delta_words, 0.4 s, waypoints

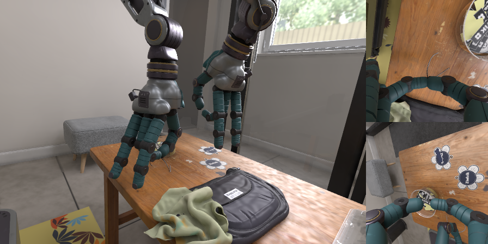R 78 117 693, -28 85 45, 43 53 -73, 14, tips 0 -23 208, 37 164 206, 0 20 210, -37 164 206. L -54 240 534, 1 100 1, 52 -2 85, 0, tips 0 13 206, 37 -133 230, 0 -9 209, -37 -125 232. Camera 299, 2 23 97, 100 -8 0

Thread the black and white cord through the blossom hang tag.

R left 6 down 39 away 59 tipaway 0 open 1t500500499i500500500m500501500r500500500 L left 21 up 44 away 73 ccw 3 tipleft 1 open 1t500489494i500491494m500517490r500501500
